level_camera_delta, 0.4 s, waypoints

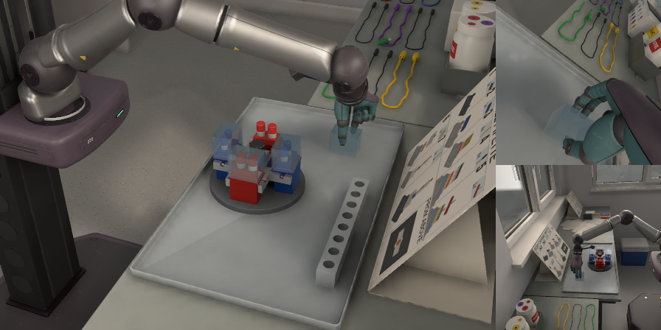R 202 730 1143, 0 100 0, 38 0 93, 35, tips 15 22 124, 24 71 125, 6 71 125, -10 40 62, -21 40 56. Base. Camera 778, 0 58 82, 100 1 0

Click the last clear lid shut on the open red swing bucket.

R493459497500499500485t505543482i498477493m500478491r500500496l501501497 B500500500
